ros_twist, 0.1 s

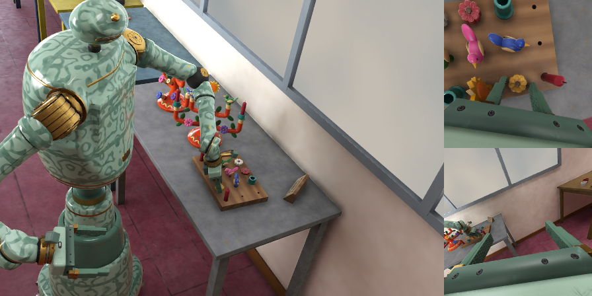R 289 -475 1143, 84 50 -21, 48 -87 -12, 110. L 458 210 849, 30 9 -95, 28 -96 -1, 47. Base. Camera 643 -1185 2112, -11 79 -61, 96 25 15

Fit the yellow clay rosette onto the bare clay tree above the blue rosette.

right_twist: {linear: {x: 0.000, y: 0.000, z: 0.000}, angular: {x: 0.00, y: 0.00, z: 0.00}}
right_gripper: {position: 0.110}
left_twist: {linear: {x: -0.002, y: -0.003, z: -0.013}, angular: {x: 0.00, y: 0.00, z: 0.00}}
left_gripper: {position: 0.047}
cmd_vel: {linear: {x: 0.000, y: 0.000}, angular: {z: 0.00}}
